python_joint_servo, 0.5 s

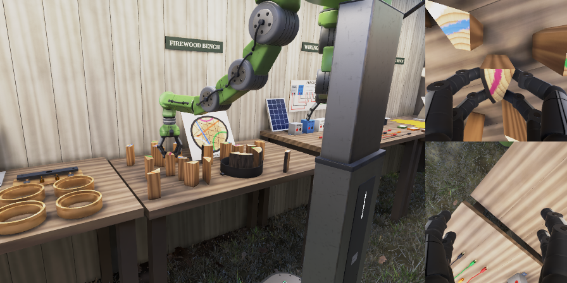R joints 62 -14 76 51 119 149 21, 276 -569 252, 0 0 -100, 81 58 0, 126, tips 18 -74 147, 18 74 147, -18 74 147, -18 -74 147. L joints 3 31 15 43 145 109 25, 620 220 105, 0 0 -100, 46 89 0, 38, tips 19 27 146, 18 -27 146, -18 -16 146, -18 16 146. Torso joints 802. Base. Camera -432 888 484, 72 -65 -25, -66 -75 2
right.servo_j([1.090, -0.249, 1.333, 0.887, 2.076, 2.601, 0.365])
right.gripper.move(0.126)
right.move_thumb(0.018, -0.074, 0.147)
right.move_index(0.018, 0.074, 0.147)
right.move_middle(-0.018, 0.074, 0.147)
right.move_ring(-0.018, -0.074, 0.147)
left.servo_j([0.044, 0.544, 0.268, 0.755, 2.532, 1.902, 0.432])
left.gripper.move(0.038)
left.move_thumb(0.019, 0.027, 0.146)
left.move_index(0.018, -0.027, 0.146)
left.move_middle(-0.018, -0.016, 0.146)
left.move_ring(-0.018, 0.016, 0.146)
torso.move(0.802)
base.move(0.000, 0.000, 0.000)

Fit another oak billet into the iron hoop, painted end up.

right.servo_j([1.091, -0.250, 1.333, 0.888, 2.076, 2.601, 0.364])
left.servo_j([0.043, 0.469, 0.453, 0.828, 2.381, 2.176, 0.283])
left.gripper.move(0.023)
left.move_thumb(0.019, 0.014, 0.142)
left.move_index(0.018, -0.007, 0.140)
left.move_middle(-0.018, 0.003, 0.138)
left.move_ring(-0.018, -0.004, 0.138)
